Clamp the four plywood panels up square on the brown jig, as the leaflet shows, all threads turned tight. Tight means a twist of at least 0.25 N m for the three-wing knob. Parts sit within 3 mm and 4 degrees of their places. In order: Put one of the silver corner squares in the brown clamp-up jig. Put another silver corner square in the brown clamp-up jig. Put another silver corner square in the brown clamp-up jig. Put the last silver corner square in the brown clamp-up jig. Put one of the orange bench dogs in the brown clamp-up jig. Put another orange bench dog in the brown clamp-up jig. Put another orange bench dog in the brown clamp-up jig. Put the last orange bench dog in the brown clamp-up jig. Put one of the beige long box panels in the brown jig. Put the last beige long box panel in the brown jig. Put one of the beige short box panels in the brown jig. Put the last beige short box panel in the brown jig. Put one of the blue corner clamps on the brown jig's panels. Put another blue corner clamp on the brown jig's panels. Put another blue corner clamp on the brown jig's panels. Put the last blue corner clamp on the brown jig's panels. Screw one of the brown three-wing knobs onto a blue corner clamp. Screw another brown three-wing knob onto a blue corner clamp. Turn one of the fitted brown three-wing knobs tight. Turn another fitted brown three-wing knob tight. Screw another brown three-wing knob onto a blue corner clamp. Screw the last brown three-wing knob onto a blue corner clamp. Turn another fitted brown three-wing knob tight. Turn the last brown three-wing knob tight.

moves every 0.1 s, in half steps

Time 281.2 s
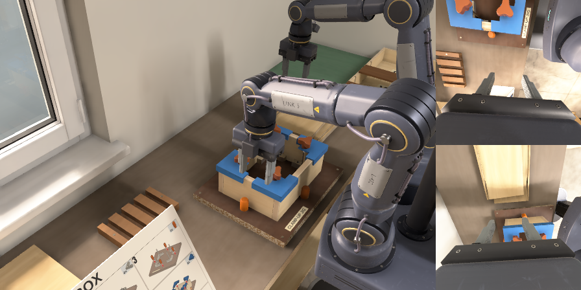C537 R564666564500600500580500440060e618585510 L524666444500600499581499442060e571585386

R503500500500500500500
hold
hold
L503500500
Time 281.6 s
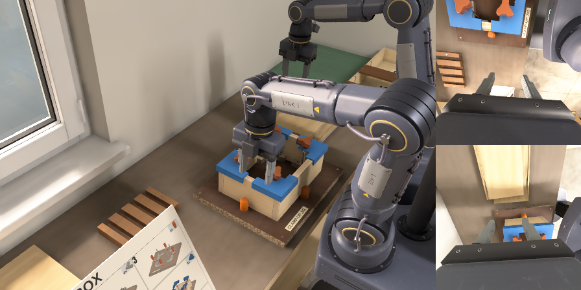C537 R564666564500600500580500440060e618585510 L524666444500600499581499441060e571585386

hold
hold
L503498500
hold
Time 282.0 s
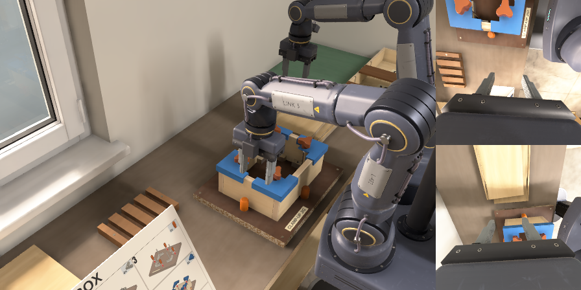C537 R564666564500600500580500440060e618585510 L524666444500600499581499441060e571585386

hold
hold
hold
hold
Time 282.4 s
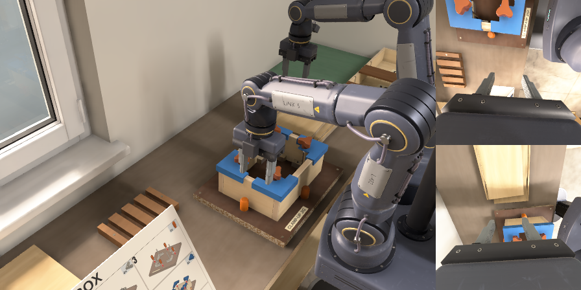C537 R564666564500600500580500440060e618585510 L524666444500600499581499441060e571585386

done
